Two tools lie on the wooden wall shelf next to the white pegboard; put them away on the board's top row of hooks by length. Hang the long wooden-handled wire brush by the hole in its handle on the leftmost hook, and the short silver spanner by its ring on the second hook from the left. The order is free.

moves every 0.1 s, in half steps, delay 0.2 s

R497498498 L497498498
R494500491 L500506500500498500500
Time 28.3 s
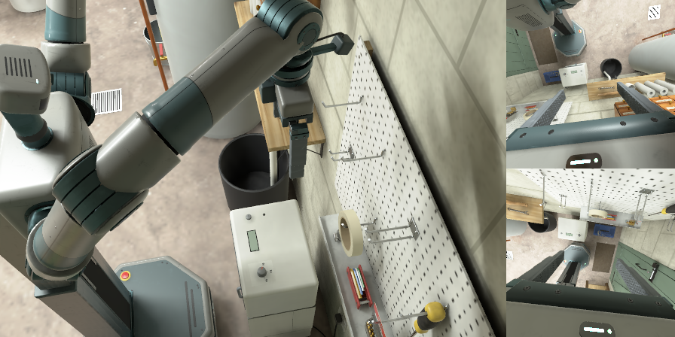C556 R506675379500600500516500401128e439636334 L450667500500600500484500599128e383641532

R489504484e503506480 L504516500501494498500e511510509
R479512466e501512452 L516538505504488498500e519522523
R468518448e502524419 L528560508505480496500
R459526426e504538390 L541586513506472494500e532540540
R450532409e496544376 L549606516507466493491e534546544
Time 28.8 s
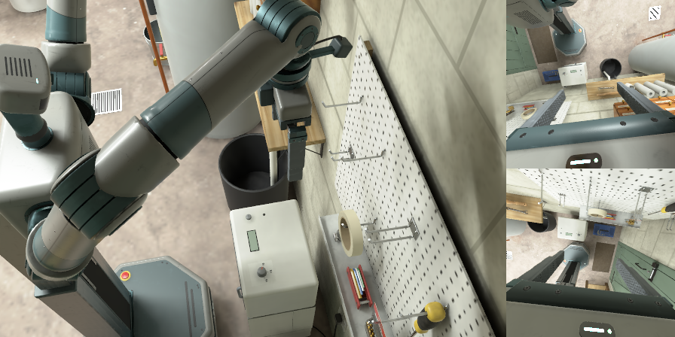C556 R504676376500600500516500401128e438638327 L452671501500600501480499598128e385643535

R443536397e491554368 L557620518508460491500e535546542
R440538395e483556370 L559628522508458491495e541550541
R438538394e473554378 L558630524508458491500e545550537
R437538396e464552389 L558630524508458491494e547546531
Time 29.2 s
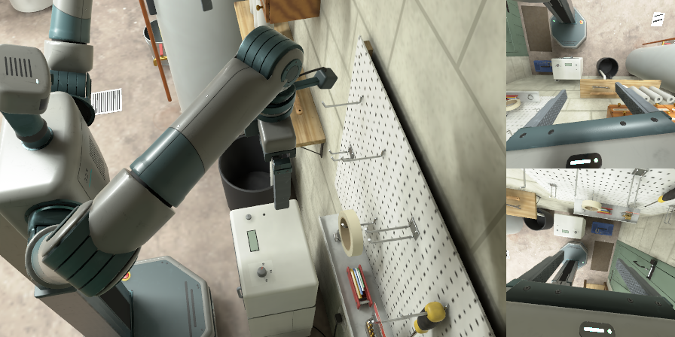C556 R495682360500600500516500401128e436645306 L462690504504600506459496591114e389650541

R437538396e458550397 L559630527508458491500e546544524
R439538397e460558401 L559630527509458489494e555550522
R437538396e463566403 L559630527508458491500e559550519
R439540397e467574405 L560630525508458491494
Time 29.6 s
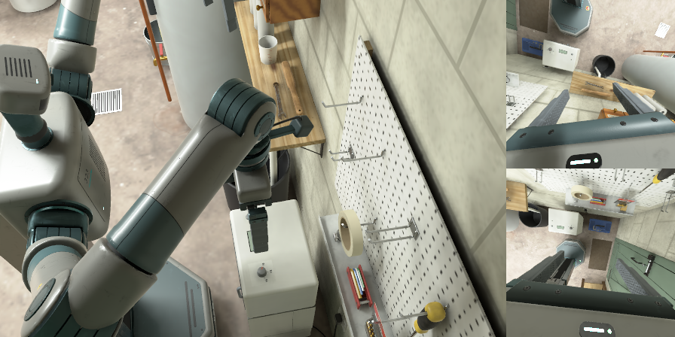C556 R487687346501600500516500401128e429653288 L470709507506599511441494580102e396658546

R443538402e470576414 L561628528510458492500e565552512
R448534409e470572426 L559628527511458490494e569558509
R456526426e472556443 L558630528511460490500e572564509
R465518446e475536461 L557630530509460489494e572572509
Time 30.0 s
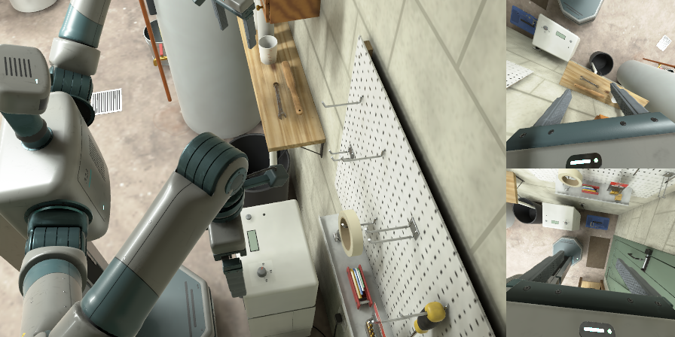C556 R478694330501600500516500401128e423665273 L480730512507598518423493564090e407666548

R477510469e482518480 L557630533509458489500e573570503
L557630533509458489494e570564496
R493500496 L557628533508458491500e575572492
L558628531508458491494e576580490
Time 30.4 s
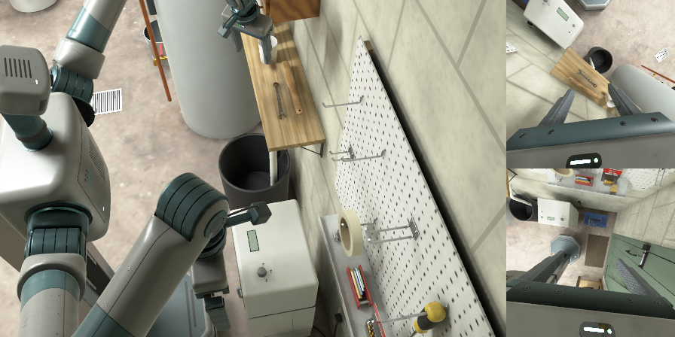C556 R473697321500600500516500401128e420670268 L490751516506597525411495544078e418676549

L558628531508458491500e575580485
L557628533509458489494e575576478
L556628534511458490500e571572473
L555626536511458490494e571592475
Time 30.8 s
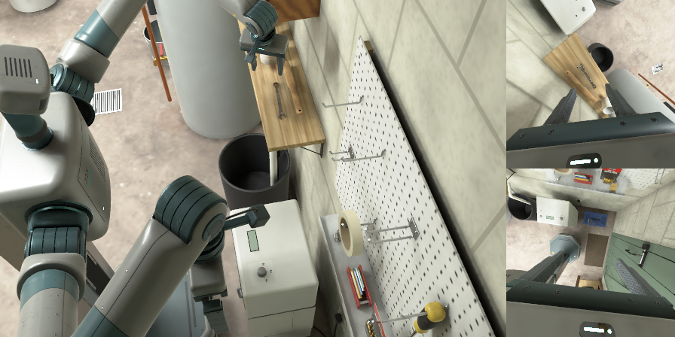C556 R473697321500600500516500401128e419671268 L501774522503595531402497519066e429688547

L557626537509460489500e567598475
L558626540508464491494
L556618543508468491500
L549606542507474493500
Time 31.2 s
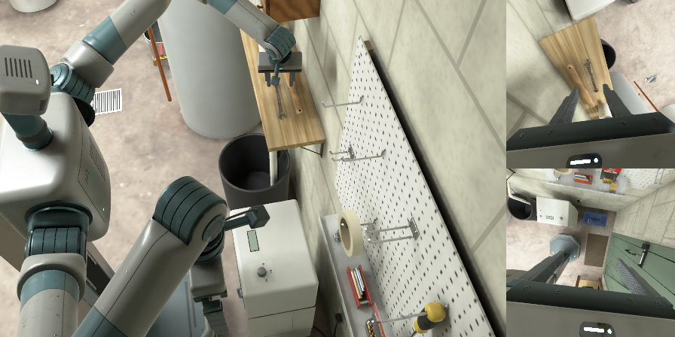C556 R473697320500600500516500401128e419670268 L510795527500593537400502496054e440702542

L539584536506482494500
L528560527
R495498501 L517536518
hold
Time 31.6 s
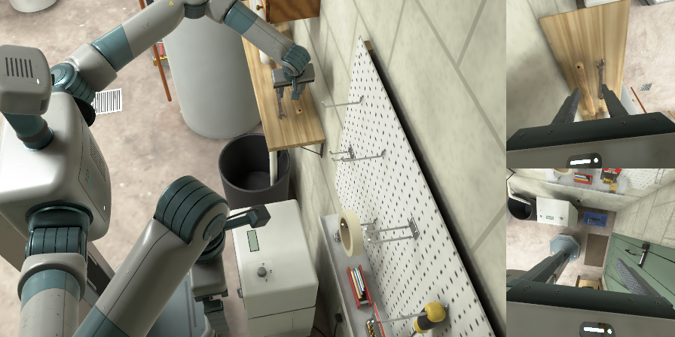C556 R473697321500600500516500401128e419670268 L517809533498592539401504484054e447713538

L501504505499500497500
hold
hold
hold
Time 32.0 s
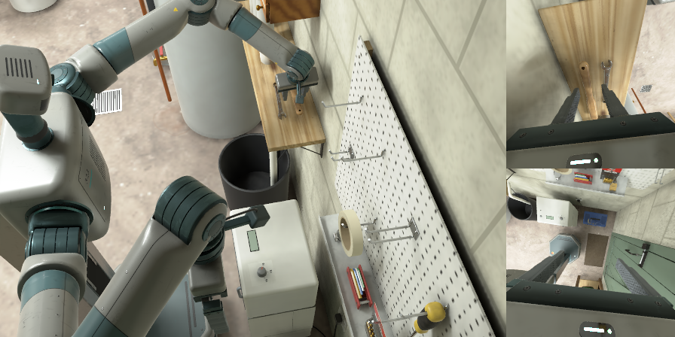C556 R473697321500600500516500401128e419671268 L519812534498592539402505483054e447715537

hold
hold
L497498501
R495496501
R493496503 L495496501
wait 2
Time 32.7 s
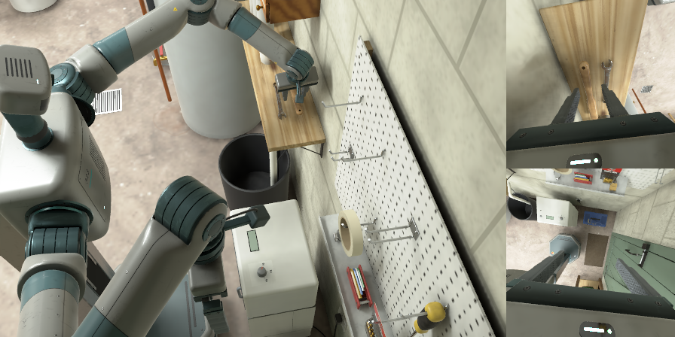C556 R472697321500600500516500401128e419670268 L519812534498592539402505483054e447715538

hold
hold
L499502506500500500497
L499508513
L499518525500500500497
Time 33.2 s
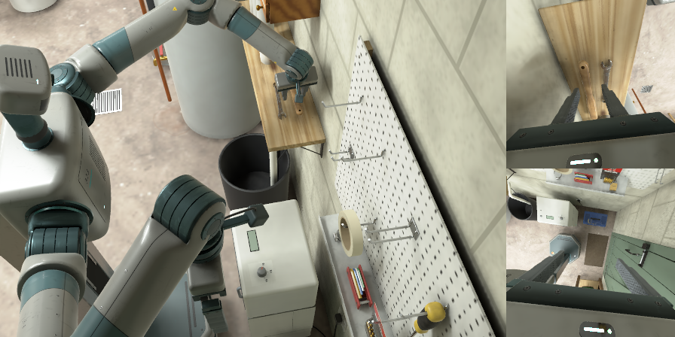C556 R472697321500600500516500401128e419670268 L519812534498592539402505483051e447715538

L499526537500500500495
L499532544
L498536546
L498534541
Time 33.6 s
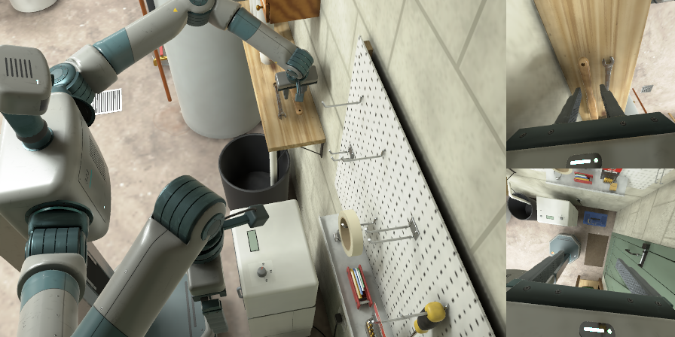C556 R472697321500600500516500401128e419670268 L519816539498592539402505483046e447718539

R496498500 L498532534
R496498500 L499528525
L498524518500500500497
L497518512
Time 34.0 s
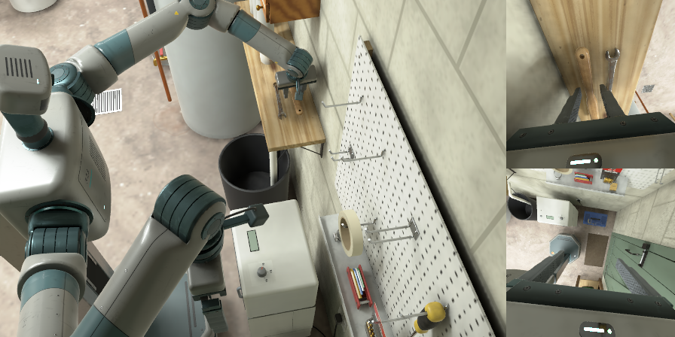C556 R472697321500600500516500401128e419670268 L519822545498592539402505483046e446722540

L496512510
L497506505
hold
hold
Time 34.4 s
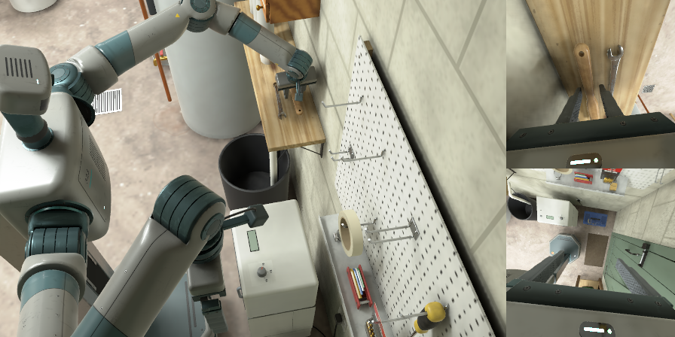C556 R472697321500600500516500401128e419670268 L519824547498592539402505483043e446723540

L497498501500500500460
L497498501500500500460
L497498501500500500460
hold
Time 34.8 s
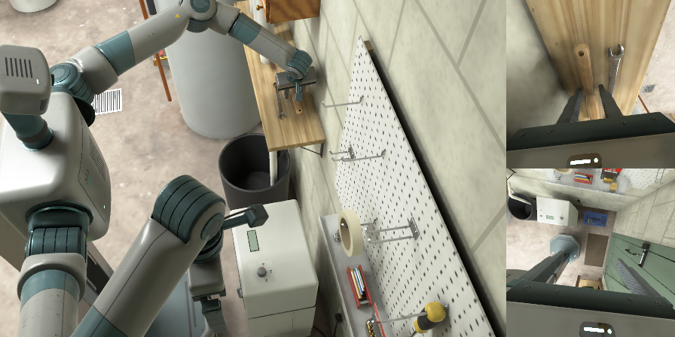C556 R472697321500600500516500401128e419670268 L519824547498592539402505483019e446724540

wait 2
L498496499
L498490496
L496480484
L493468470
L487452448e507462488
L483440429501496498500
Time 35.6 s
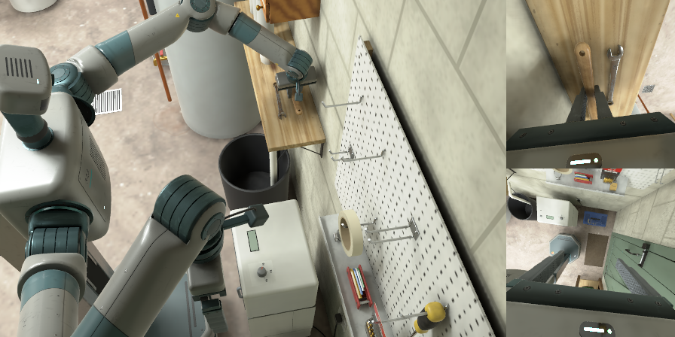C556 R472697321500600500516500401128e419670268 L519823545498592539402505483019e446722540

L477428407498492496500
L474422393496484495500
L471416386494476491500
L470414383491470488500
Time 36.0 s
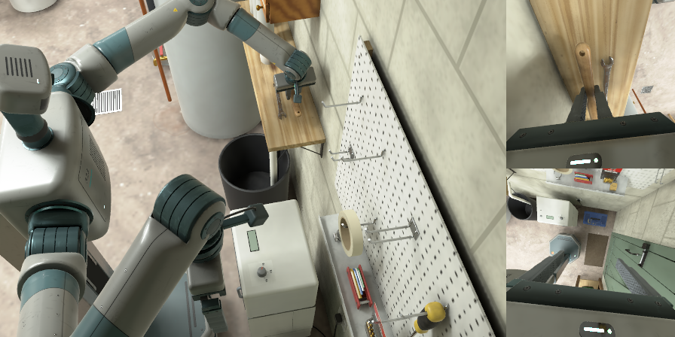C556 R472697321500600500516500401128e419670268 L516812532499592538402507480019e446714539

L469414385488464486500
L469414385487458483500
L468412387485456482500e500446481
L469412385485454482500
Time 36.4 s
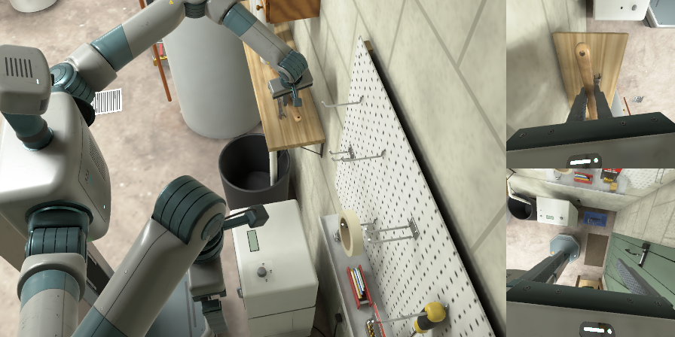C556 R472697321500600500516500401128e419670268 L512801516499594534407512465019e446706537

L469410385485454482500
L471410386485454482500
L473410387485456482500
L473410387485456482500
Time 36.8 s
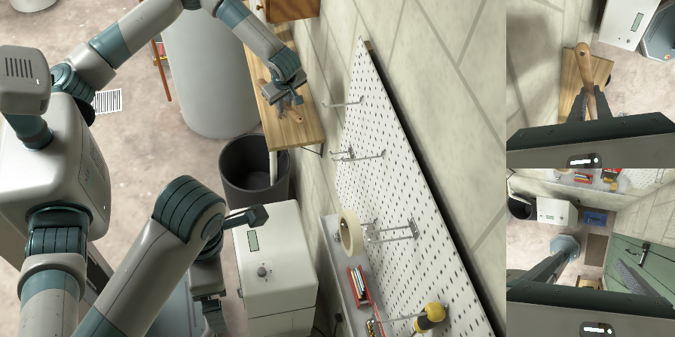C556 R472697321500600500516500401128e419670268 L507785495502597526422518439019e445697534

L474408388485456482500
L473408390485454482500e504440455
L475406391485454482500e503436453
L475406391485456482500e502434447
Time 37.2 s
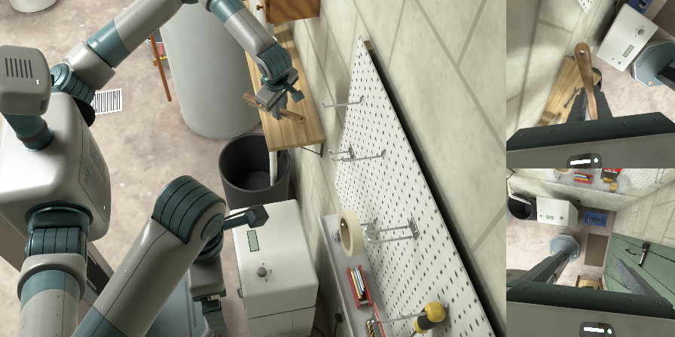C556 R472697321500600500516500401128e419670268 L503771477507598519442520421019e445688529

L477404392487456483500
L479406393487456483500
L480404394485456482500
L484402396485456482500
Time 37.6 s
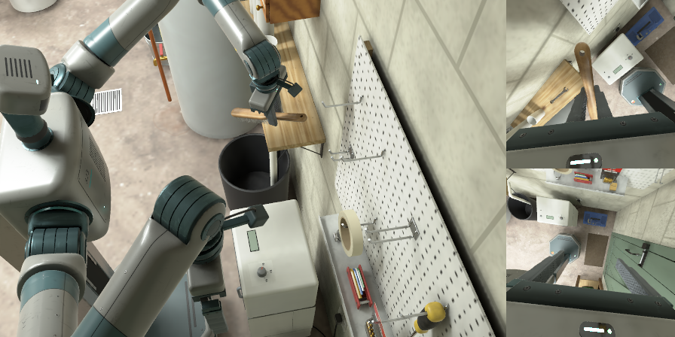C556 R472697320500600500516500401128e419670268 L500756459512598514465518408019e445677520

L486400396485456482500
L490400398485456482500
L498398400487456483500e487434417
L505398407487458483500e487436414
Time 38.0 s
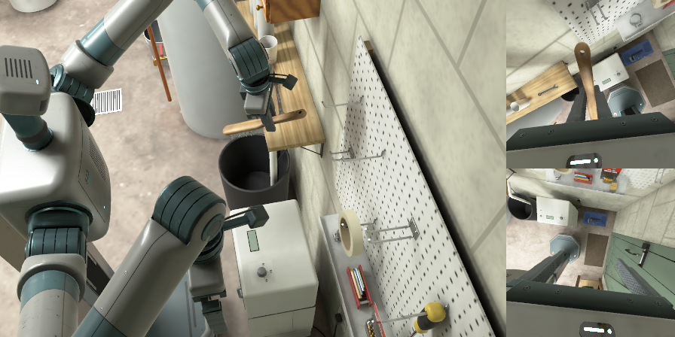C556 R472697320500600500516500401128e419670268 L498743445519598511487513402019e444667510

L515402418489464484500
L520412433491470485500
L522432452493478489500
L519450469495486492500
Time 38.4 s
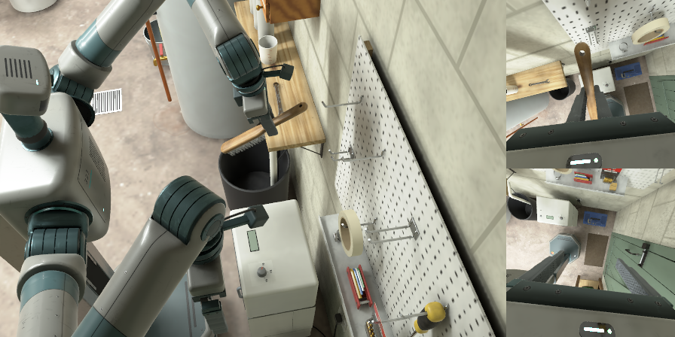C556 R472697320500600500516500401128e419670268 L500727430525596510511507401019e442657497

L511470486
hold
hold
hold
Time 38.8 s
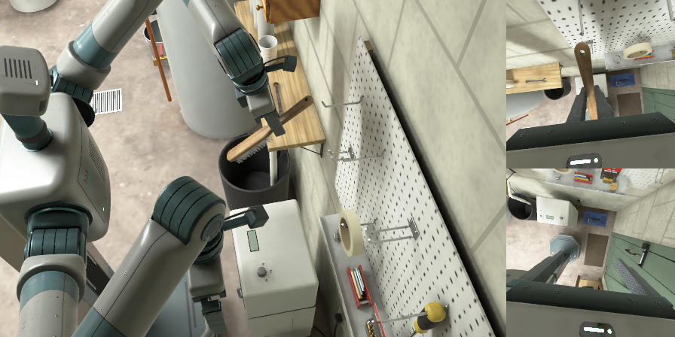C556 R472697320500600500516500401128e419670268 L503719424528596509519504402019e441655492

hold
hold
L497498501
hold
hold
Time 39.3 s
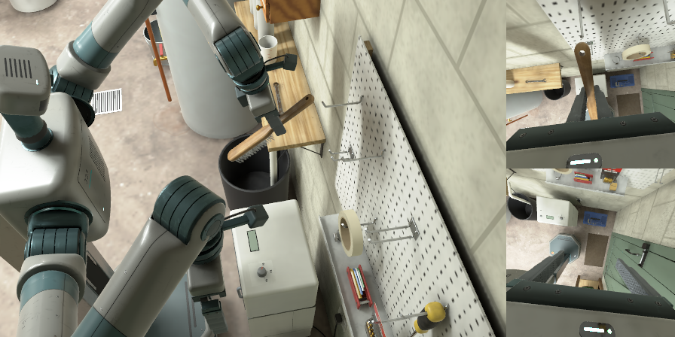C556 R472697320500600500516500401128e419670268 L503719424528595509519504402019e441655492

hold
hold
hold
L495498504
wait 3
L498494503499500506500
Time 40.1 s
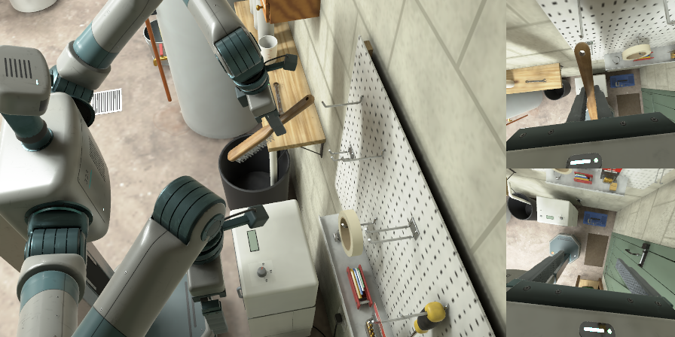C556 R472697320500600500516500401128e419670268 L503719424528595509519504402019e441655492

L500490504497500512500
L504486505495500523500
L509482505494500529500
L510486506493498531500
L510494506494498529500
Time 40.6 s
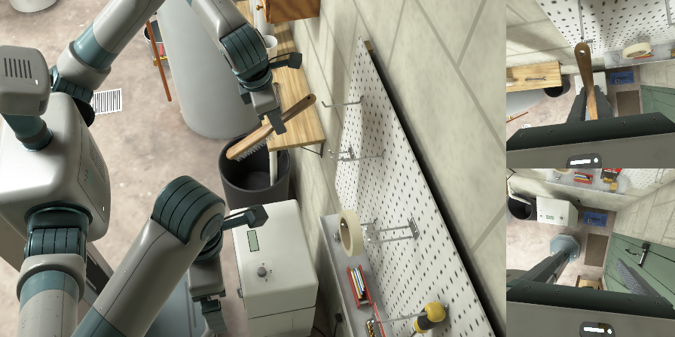C556 R472697320500600500516500401128e419670268 L504718424519598507518504402019e444657491

L509506505495500523500
L507516504498500515500
L509520505500500504500
L509524505500500496500
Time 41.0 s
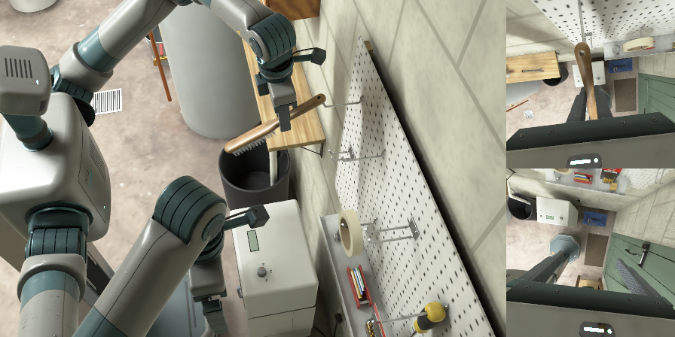C556 R472697320500600500516500401128e419670268 L506718425505600505518504402019e449662487

L513526506502500485500
L519528507503500476500
L524528507504500470500
L525526508506500464500
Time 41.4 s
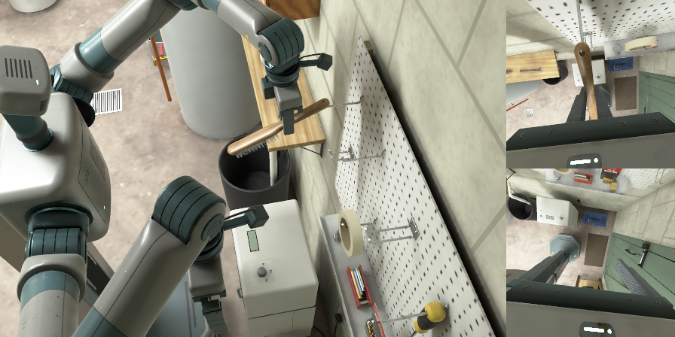C556 R472697320500600500516500401128e419670268 L509723425510599506519504402019e449663489

L528526508507500462500
L530524509505500461500
L531522510505500461500e485484505
L534520509505500461500
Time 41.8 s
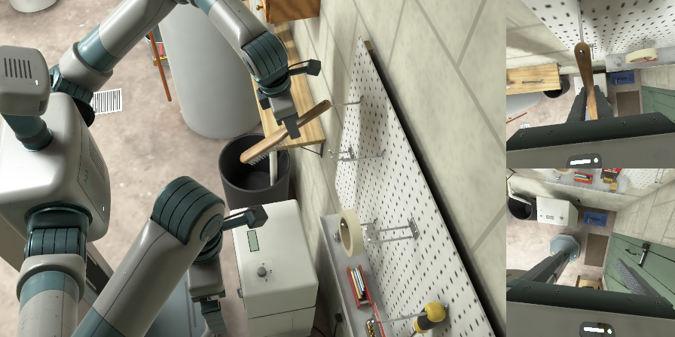C556 R472697320500600500516500401128e419670268 L513727426528596509520504402019e446660492

L536518510507500462500
L536516510507500462500
L538514511506500464500
L539512510506500464500
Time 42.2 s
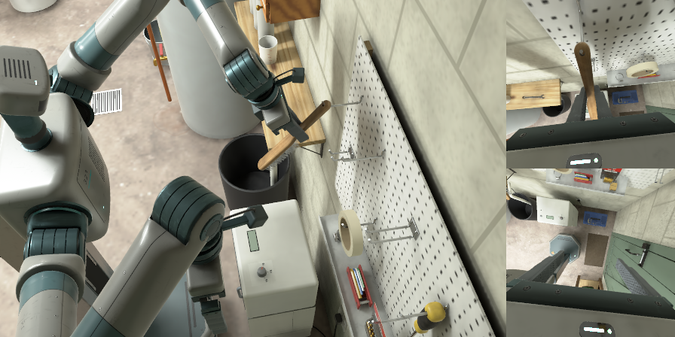C556 R472697320500600500516500401128e419670268 L519731427551585513520503402019e443657492

L540510511506500464500
L540508511505500465500
L539506510504500467500
L537504509504500470500e511506478
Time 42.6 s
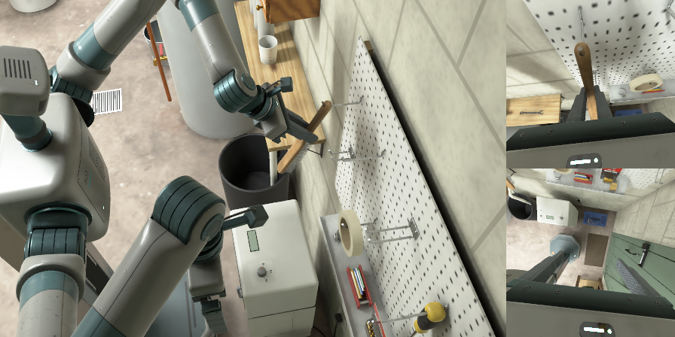C556 R472697320500600500516500401128e419670268 L525733428567573515520502402019e443657490

L531502507504500474500
L525502508504500479500
L517500506502498485500
L511500505
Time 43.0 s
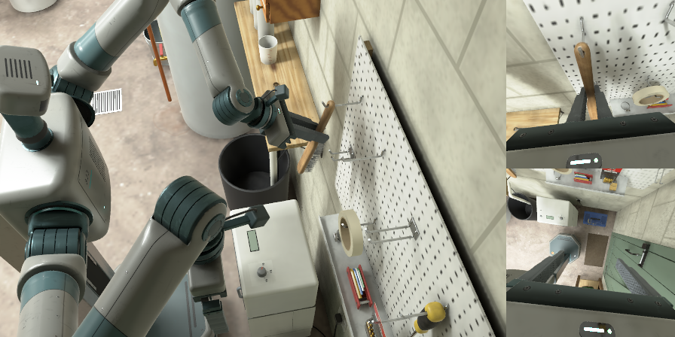C556 R472697321500600500516500401128e419670268 L532734429579559517520501402019e444657488

L505500503500498496500
L501500503499500497500
hold
hold
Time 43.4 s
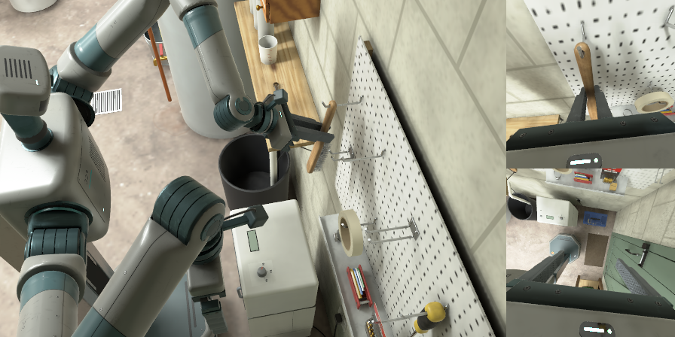C556 R472697320500600500516500401128e419670268 L534734429581556518521501402019e445658487

hold
L496500502500500500533
hold
hold
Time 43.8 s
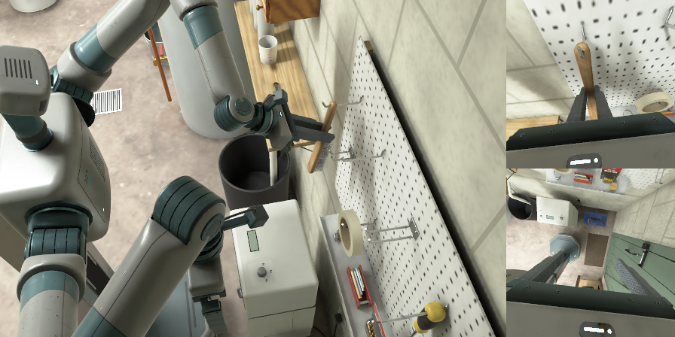C556 R472697320500600500516500401128e419670268 L534734429581555518521501402021e445658487

hold
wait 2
L488496500
L479494499
L461492499499498502500
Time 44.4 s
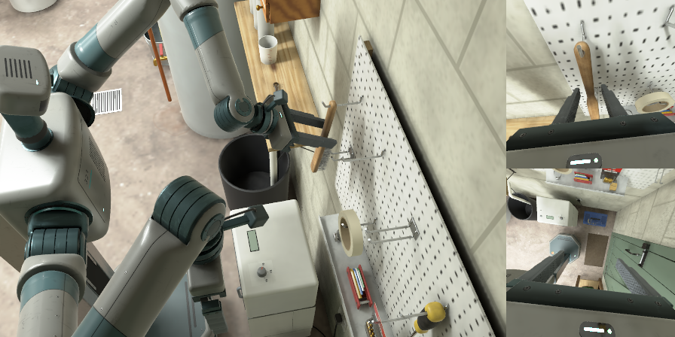C556 R472697320500600500516500401128e419670268 L533734429581555518521501402052e445658487

L445494502496496502500e485482498
L427502512493490503500
L417514524490482505500
L417534548487474511500
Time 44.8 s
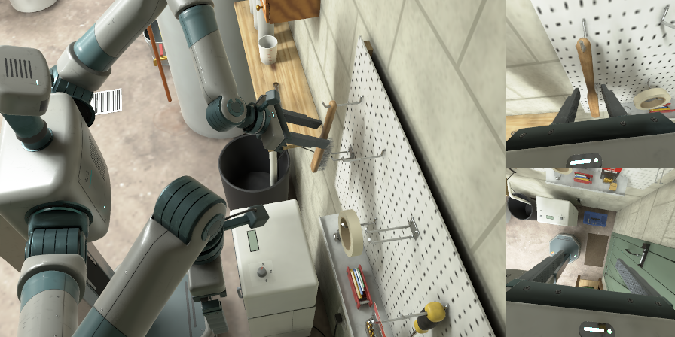C556 R472697320500600500516500401128e419670268 L525734430580557519524499403052e443655487

L425552569482468515500e498508534
L439568589478462517500e504520547
L450580601478460517500e510530557
L460586607477458519500e514542565
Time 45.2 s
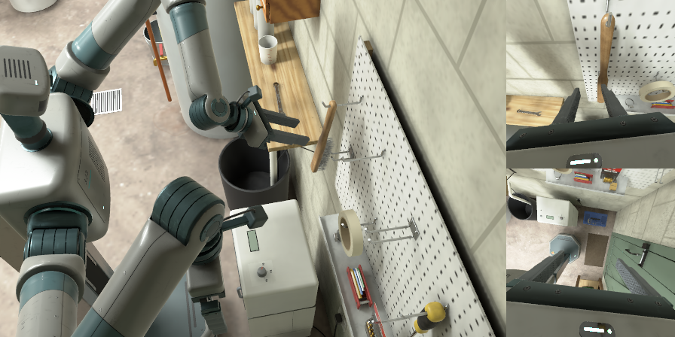C556 R472697320500600500516500401128e419670268 L515740438574563525538493408052e442655492

L468588607478458517497e516548570
L470588606478458517500e514552574
L475588606476458516500e511556577
L478588606476460516500e507560581
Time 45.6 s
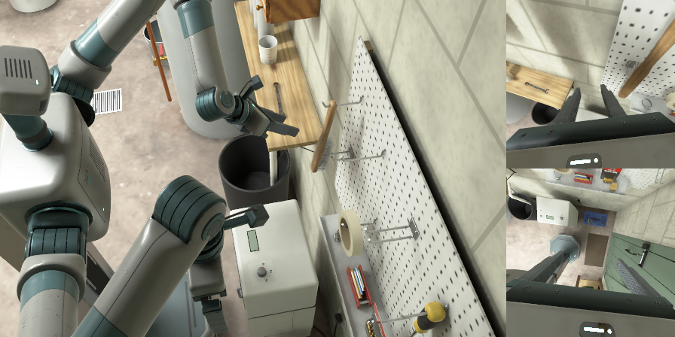C556 R472697321500600500516500401128e419670268 L510754455561573532558486420049e444662503

L479590607476460516500e503564584
L482590606478460517500e499566582
L483590604477458519497e499578586
L486590604477458519500e494584590
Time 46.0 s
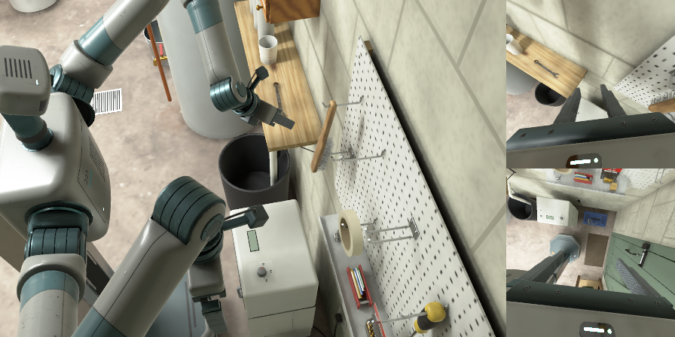C556 R472697320500600500516500401128e419670268 L507769471546582533576483437049e444671516

L487590602476458516500e490588590
L489590603476460516500e485604594
L490590601476460516497e481604589
L491590602476460516500
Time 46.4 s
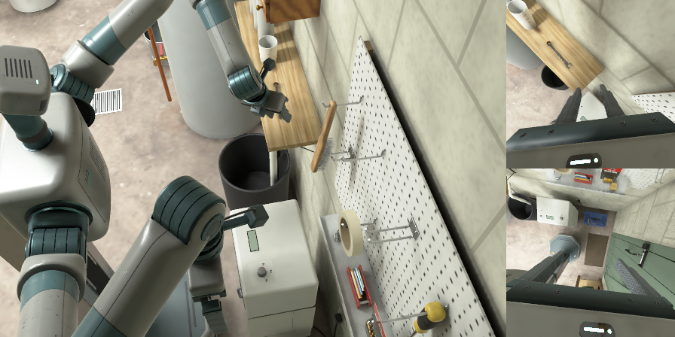C556 R472697320500600500516500401128e419670268 L505783487530590531590484458046e443685531

L492590601478460517500
L496590598479460515500
L500590596479460515497
L503590595477460514500
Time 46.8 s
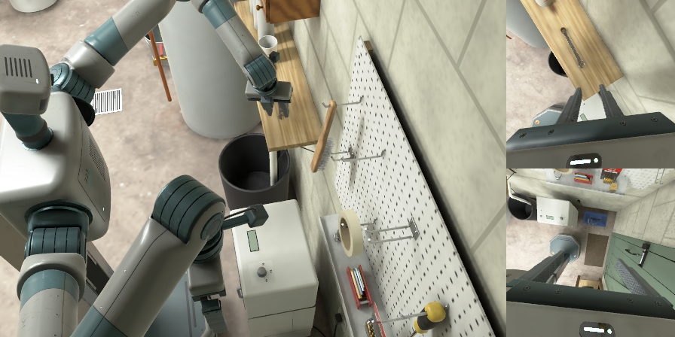C556 R472697321500600500516500401128e419670268 L505800505513596523598491484040e439700543

L507590593480464514500
L511584586482470510500
L512574576488476509500e503554507
L511556558492484505500
